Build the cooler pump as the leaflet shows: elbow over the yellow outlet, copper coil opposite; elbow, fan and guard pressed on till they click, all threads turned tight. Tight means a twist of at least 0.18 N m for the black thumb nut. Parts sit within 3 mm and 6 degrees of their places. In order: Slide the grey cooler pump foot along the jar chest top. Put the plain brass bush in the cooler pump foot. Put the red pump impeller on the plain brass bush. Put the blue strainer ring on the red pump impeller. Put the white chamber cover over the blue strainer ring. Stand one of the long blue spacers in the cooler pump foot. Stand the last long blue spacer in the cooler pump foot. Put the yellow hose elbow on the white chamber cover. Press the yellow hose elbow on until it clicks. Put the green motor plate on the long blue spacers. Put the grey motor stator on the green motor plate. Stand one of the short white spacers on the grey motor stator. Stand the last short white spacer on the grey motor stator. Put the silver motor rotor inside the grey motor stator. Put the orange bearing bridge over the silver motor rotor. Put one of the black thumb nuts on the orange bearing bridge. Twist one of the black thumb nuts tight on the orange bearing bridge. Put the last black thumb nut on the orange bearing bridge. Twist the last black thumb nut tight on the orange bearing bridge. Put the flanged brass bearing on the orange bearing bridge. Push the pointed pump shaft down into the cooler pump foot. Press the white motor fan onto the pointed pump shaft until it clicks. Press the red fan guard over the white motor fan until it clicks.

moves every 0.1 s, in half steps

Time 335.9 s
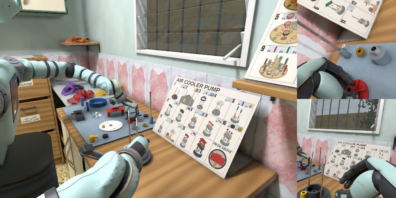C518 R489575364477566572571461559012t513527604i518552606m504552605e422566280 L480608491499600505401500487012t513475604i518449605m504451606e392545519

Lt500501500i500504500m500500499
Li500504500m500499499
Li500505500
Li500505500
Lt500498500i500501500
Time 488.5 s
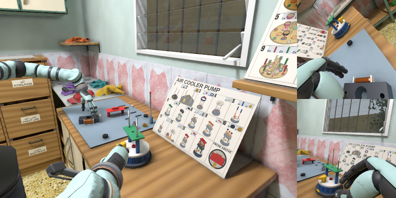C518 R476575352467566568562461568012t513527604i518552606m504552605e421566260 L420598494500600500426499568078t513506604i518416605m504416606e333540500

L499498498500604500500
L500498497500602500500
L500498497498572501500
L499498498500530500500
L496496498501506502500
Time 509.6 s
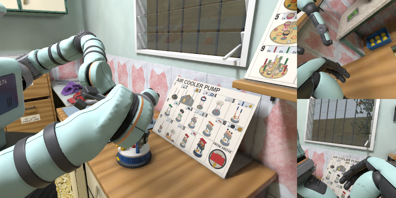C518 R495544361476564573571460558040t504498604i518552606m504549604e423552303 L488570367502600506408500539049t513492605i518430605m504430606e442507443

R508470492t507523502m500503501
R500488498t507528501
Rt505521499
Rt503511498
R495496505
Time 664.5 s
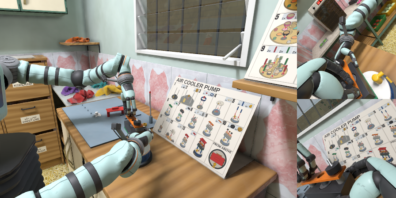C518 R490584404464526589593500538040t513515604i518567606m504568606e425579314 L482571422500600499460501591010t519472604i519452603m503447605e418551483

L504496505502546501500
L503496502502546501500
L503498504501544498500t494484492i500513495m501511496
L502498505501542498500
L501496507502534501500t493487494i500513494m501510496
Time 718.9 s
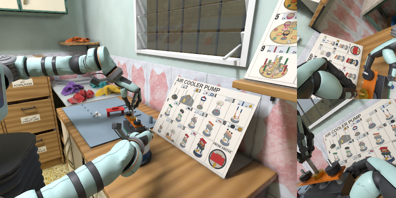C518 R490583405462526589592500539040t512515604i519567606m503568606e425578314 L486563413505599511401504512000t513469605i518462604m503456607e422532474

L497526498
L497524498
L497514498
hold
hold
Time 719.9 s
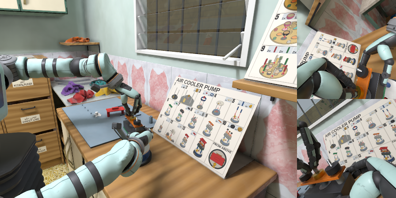C518 R490583405462526589592500539040t512515604i519567606m503568606e425578314 L486567413505599511401504512001t513470605i518460605m503454607e422535474

Lt500503500i500497501m500497499
Lt500507500i500487501m500490499
Lt500510499i500482500m501487498
Lt500507499i500486500m500491499
Lt500502500i500493500m500497500
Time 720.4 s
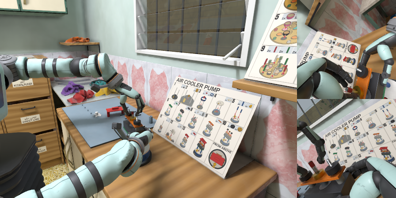C518 R490583405462526589592500539040t512515604i519567606m503568606e425578314 L486567413505599511401504512024t513479604i518443605m503442605e422535474

Li500499500
hold
Rt504537485
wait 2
L495470504
L490448513501498498500t500502500i500498500m500498500
L479456529500490500500t499504500i500496500m500496500
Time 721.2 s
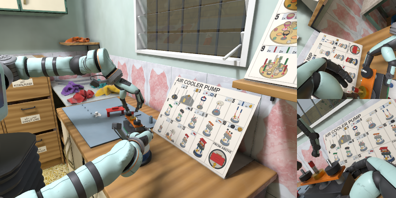C518 R490584405462526589592500539040t512515604i519567606m503568606e425579314 L486562414506599511401505512023t513478605i518443605m503443606e422532476

L468478549499480502500
L458500566498472499500
L451518578498468499500
L448526583497466501500
L447528585497466501500
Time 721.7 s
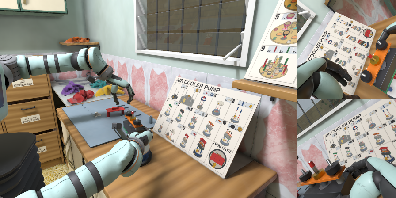C518 R490584405462526589592500539040t512515604i519567606m503568606e425579314 L475563433504599510401505486030t512482605i518439605m503439606e416530492

L447528585497466501500
L448530583496468503500
L448530583497468501500
L446528584499466502500
L446528584499466502500
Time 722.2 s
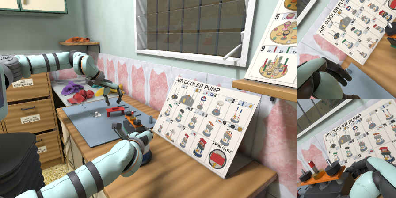C518 R490584405462526589592500539040t512515604i519567606m503568606e425579314 L461572456502600507410505457030t512482605i518439605m503439606e404528510

L447530585497466501500
L447528585497466501500
L446528584497466501500
L447528582497466501500
L448530583497468501500
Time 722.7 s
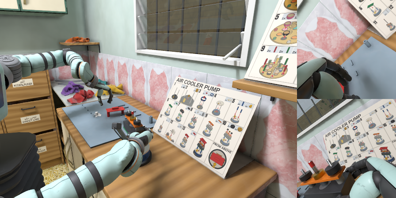C518 R490584405462526589592500539040t512515604i519567606m503568606e425579314 L447580480501600504428504431030t512482605i518439605m503439606e388527523

L447530585497468501500
L447528582497466501500
L447526582499466502500
L447526582499468502500
L450526580498468499500
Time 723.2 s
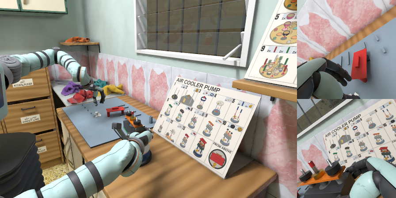C518 R490584405462526589592500539040t512515604i519567606m503568606e425579314 L433589503500600501453501412030t512482605i518439605m503439606e369526532

L453526575498468499500
L465530554500478500500
L480532528500490500500
L492520509
L497504501
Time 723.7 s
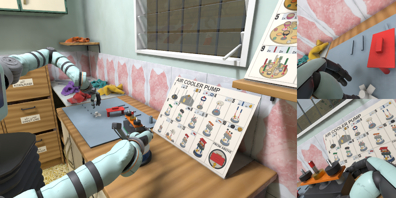C518 R490584405462526589592500539040t512515604i519567606m503568606e425579314 L425597516500600500468500405030t512482605i518439605m503439606e360527534

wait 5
L500494496
hold
hold
L497496498
L497498498
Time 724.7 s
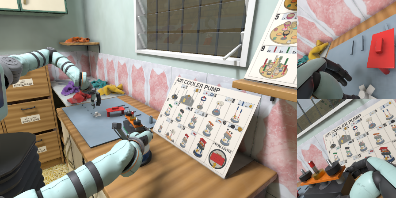C518 R490584405462526589592500539040t512515604i519567606m503568606e425579314 L426597516500600500468500405030t512482605i518439605m503439606e361527534

L497510498
L499524497500498500500
L497530496
L497530498
L497530498
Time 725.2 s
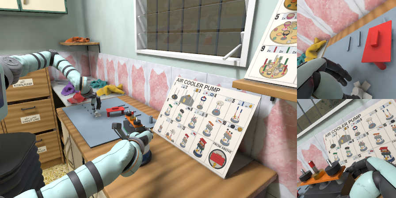C518 R490584405462526589592500539040t512515604i519567606m503568606e425579314 L425604516500600500469500405030t512482605i518439605m503439606e362530534

L498528499502500501500
L498514499
L497502496
Ri498472492m501485496
Lt500494500i500503500m500504500
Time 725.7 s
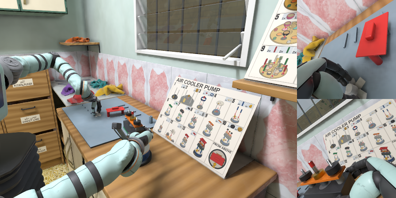C518 R490584405462526589592500539040t512515604i519567606m503568606e425579314 L425609516500600500469500405030t512482605i518439605m503439606e364533534

Lt500492500i500505500m500506500
Li500505500m500506500
Lt500493500i500505500m500506500
Lt500494500i500505500m500506500
Lt500494500i500505500m500506500
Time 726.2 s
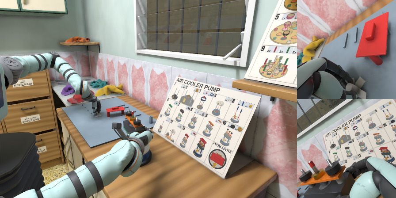C518 R490584405462526589592500539040t512515604i519567606m504568606e425579314 L425609516500600500469500405015t512473605i518445605m503447606e364533534

Lt500493500i500506500m500506500
Lt500495498i500502499m500502499
Lt501490496i499505498m501503498
Lt502485494i499508497m501504497
Lt502485494i499509497m501505497
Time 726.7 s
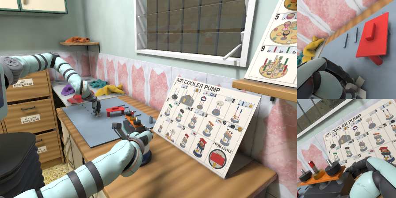C518 R490584405462526589592500539040t512515604i519567606m504568606e425579314 L425609516500600500469500405009t513470605i518448605m503449606e364533534

Lt501486495
hold
hold
L503470490
L508446482500502500500
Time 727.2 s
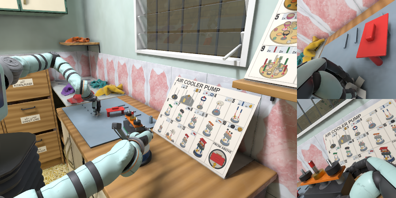C518 R490584405462526589592500539040t512515604i519567606m504568606e425579314 L426606515500600500469500405008t513469605i518448605m504449605e364532534

L515450469500512500500
L522462457500524500500
L533464441500532500500
L541460427500534500500
L543456423500536500500
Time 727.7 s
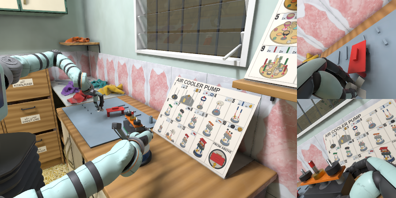C518 R490584405462526589592500539040t512515604i518567606m504568606e425579314 L434595502500600500448500414008t513469605i518448605m504449605e370530532

L544456422500536500500
L542458421498536499500
L542458421498538499500
L543458423498538499500
L543458423500536500500
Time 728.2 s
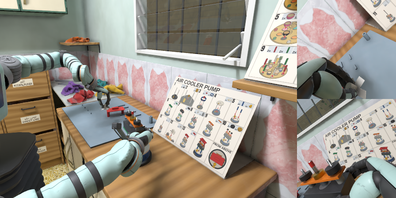C518 R490584405462526589592500539040t512515604i518567606m504568606e425579314 L446584481499600500422500438008t513469605i518448605m504449605e383530526

L543458423501536498500
L543458423498536499500
L542456421498536499500
L542458421498536499500
L543458423498536499500
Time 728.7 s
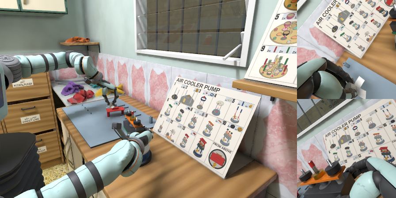C518 R490584405462526589592500539040t512515604i518567606m504568606e425578314 L459573460499600500405499468008t513469605i518448605m504449605e398530517

L543458423499538497500
L543458423499538497500
L543458423498536499500
L543458423498536499500
L543458423499536497500
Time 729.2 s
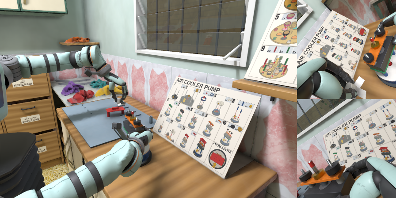C518 R490584405462526589592500539040t512515604i519567606m504568606e425579314 L471563439499600500400499503008t513469605i518448605m504449605e410529503

L543458423499536497500
L542460425498536499500t500487495m500505498
L539462430498536499500
L534470439499534497500
L527486451499526497500
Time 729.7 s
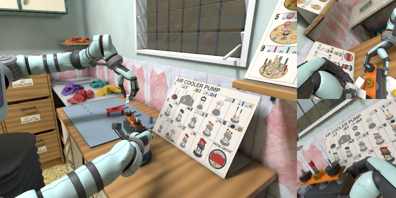C518 R490584405462526589592500539040t512515604i519567606m504568606e425579314 L483553419499600500407499537008t513469604i518448605m503449605e419528485

Rt505538485 L522502462498518499500
L514524476
L505540487499502497500
L500528496
hold
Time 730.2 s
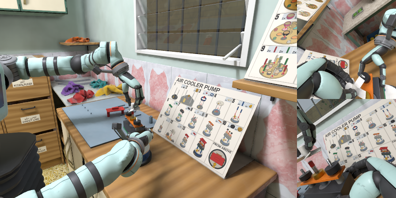C518 R490584405462526589592500539040t513515604i519567606m504568606e425579314 L487559413500600500411500545008t513469604i518448605m503449605e421532480

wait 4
L495498502
hold
hold
L498496499
hold
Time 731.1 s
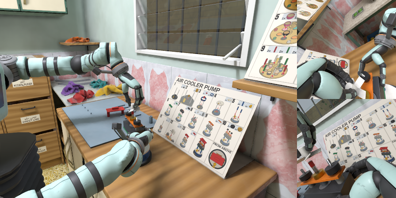C518 R490584405462526589592500539040t513515604i519567606m504568606e425579314 L487559414500600500411500545008t513469604i518448605m503449605e421533480

hold
L495498502498500499500
L494498503497500498500
L494500503495500497500
L494502503
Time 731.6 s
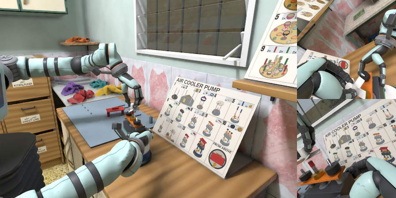C518 R490584405462526589592500539040t513515604i519567606m504568606e425579314 L486560414501600497411503545008t513469604i518448605m503449605e420534482

L496502503498500499500
L499502502
L496500503
L493500501
Lt500488496i500510496
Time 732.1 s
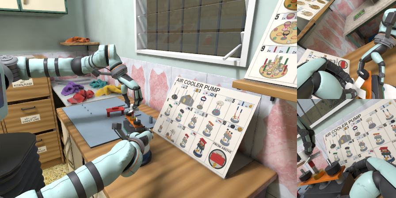C518 R490584405462526589592500539040t513515604i519567606m504568606e425579314 L486561415502600496411503545008t513470604i518448605m503449605e420535484

L496498495
L498498495
L500498496
L501498498t501487495i499508497
L499498502
